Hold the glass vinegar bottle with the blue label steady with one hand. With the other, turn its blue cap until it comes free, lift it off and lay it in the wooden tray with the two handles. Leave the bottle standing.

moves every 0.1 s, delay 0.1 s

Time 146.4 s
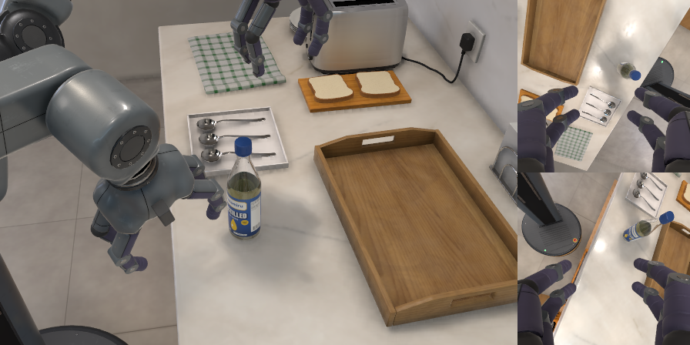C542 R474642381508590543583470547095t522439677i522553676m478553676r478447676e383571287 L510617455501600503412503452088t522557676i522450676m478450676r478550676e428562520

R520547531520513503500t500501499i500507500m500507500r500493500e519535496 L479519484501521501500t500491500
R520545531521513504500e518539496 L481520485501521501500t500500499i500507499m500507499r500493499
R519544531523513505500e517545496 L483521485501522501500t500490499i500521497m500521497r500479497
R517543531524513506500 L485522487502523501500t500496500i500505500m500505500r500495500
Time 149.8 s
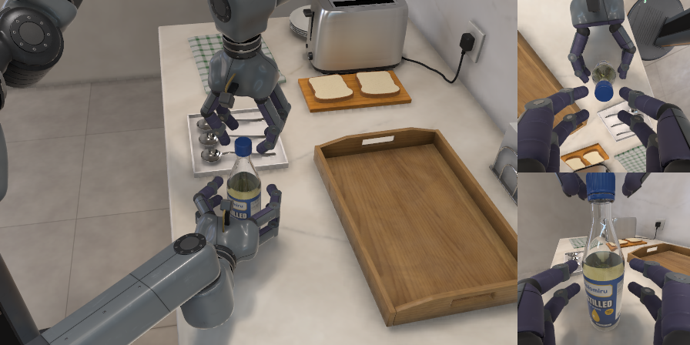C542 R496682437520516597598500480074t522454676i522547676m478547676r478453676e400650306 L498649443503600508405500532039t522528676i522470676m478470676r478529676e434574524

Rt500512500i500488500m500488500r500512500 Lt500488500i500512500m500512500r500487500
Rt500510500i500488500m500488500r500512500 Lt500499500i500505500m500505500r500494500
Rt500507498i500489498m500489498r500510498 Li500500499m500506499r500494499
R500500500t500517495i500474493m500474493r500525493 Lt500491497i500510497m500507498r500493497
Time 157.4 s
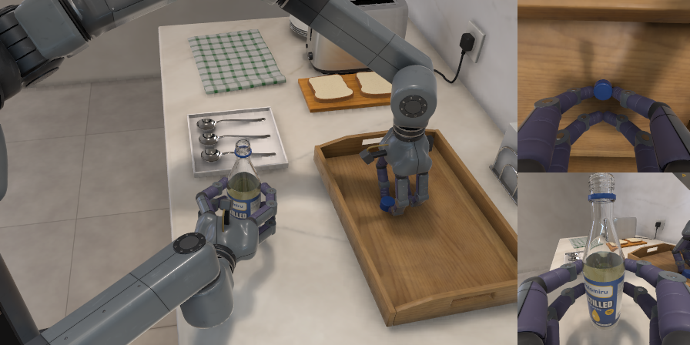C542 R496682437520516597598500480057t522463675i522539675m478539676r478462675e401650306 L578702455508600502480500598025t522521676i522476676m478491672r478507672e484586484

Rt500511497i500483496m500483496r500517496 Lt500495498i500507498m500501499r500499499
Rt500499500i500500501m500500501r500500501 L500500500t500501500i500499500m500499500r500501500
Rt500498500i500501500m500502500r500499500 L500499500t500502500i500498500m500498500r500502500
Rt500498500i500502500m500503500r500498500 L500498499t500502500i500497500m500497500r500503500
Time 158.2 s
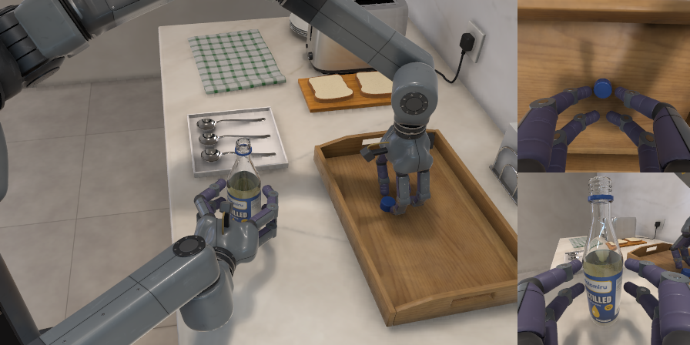C542 R495683434520516597598500480082t522449676i522550676m478550676r478450676e399650304 L578699455508600502480500598046t522532676i522466676m478477674r478523674e483584485

R494496474r500488500e489495483 L499473499t500511500i500491500m500482502r500519502
R493493468t500497500e485495480 L499467499m500490501r500510501
R493489464e483494478 L498463499
R492485464e482492478 L498460499m500498500r500502500
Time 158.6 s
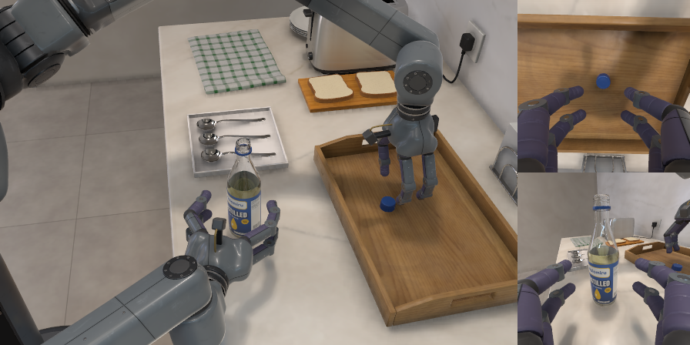C542 R492680421520516597598500479104t522439676i522562676m478561676r478439676e393648295 L577685455509600502480500598066t522543676i522457676m478459676r478541676e479578488

R493484468e482496482 L497464500
R495485475e484502488 L497471500m500499500
R497488484e489504493 L498481500
R498492491 L500487500
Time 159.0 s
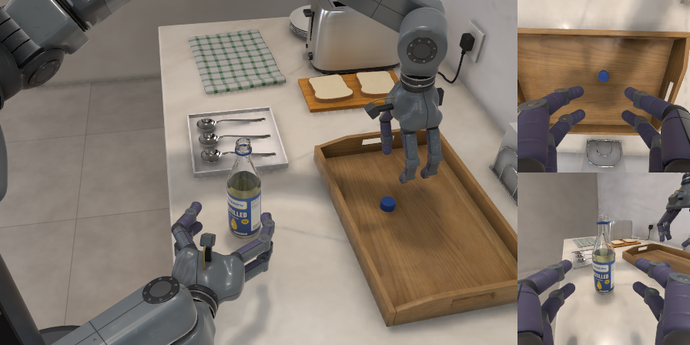C542 R490673410520516597598500479104t522439676i522562676m478561676r478439676e386647289 L576672455509600502480500598066t522543676i522457676m478458676r478542676e476574489

R499496495 L500494500
L500498500
hold
hold
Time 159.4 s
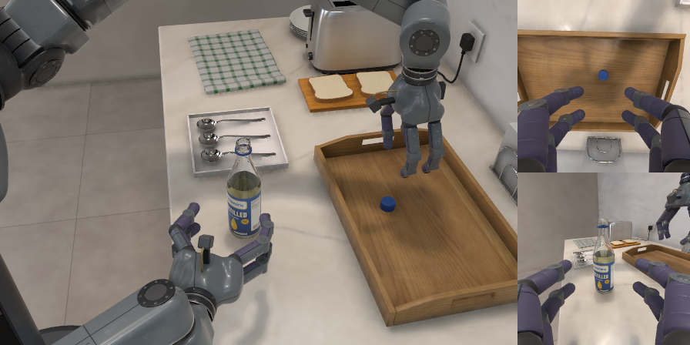C542 R490672409520516597598500480104t522439676i522562676m478561676r478439676e385647288 L576671455508600502480500598066t522543676i522457676m478458676r478542676e476573489

hold
hold
R500500500
hold
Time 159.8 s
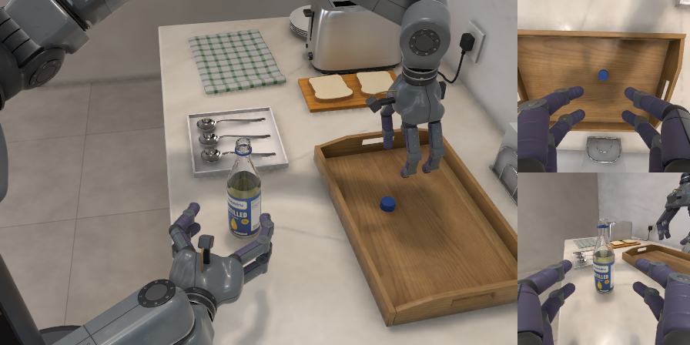C542 R490672409520516597598500480104t522439676i522562676m478561676r478439676e385647288 L576671455508600502480500598066t522543676i522457676m478458676r478542676e476573489

hold
hold
hold
hold
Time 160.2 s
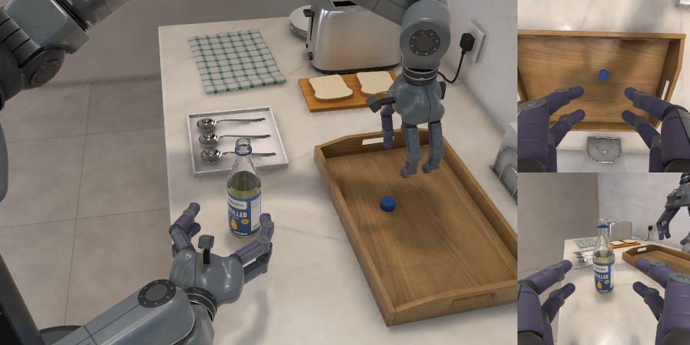C542 R490672409520516597598500480104t522439676i522562676m478561676r478439676e385647288 L576671455508600502480500598066t522543676i522457676m478458676r478542676e476573489

done
